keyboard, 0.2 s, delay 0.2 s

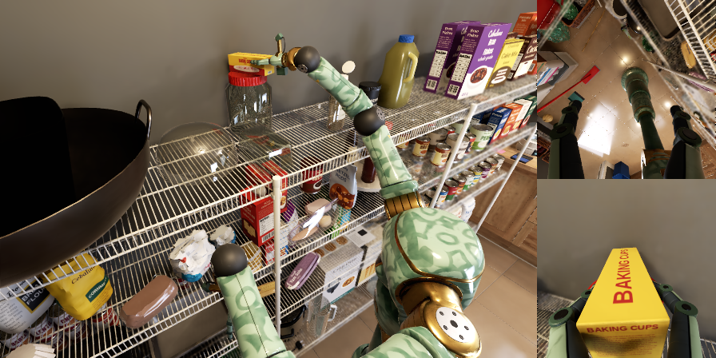R -32 175 883, -77 11 63, 64 0 77, 42, tips 0 -28 96, 0 24 96. L -81 577 318, 0 100 0, 24 0 97, 83, tips 0 50 96, 0 -49 97. Camera 2122, -1 57 82, 100 2 0

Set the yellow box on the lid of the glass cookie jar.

R> s2 x15
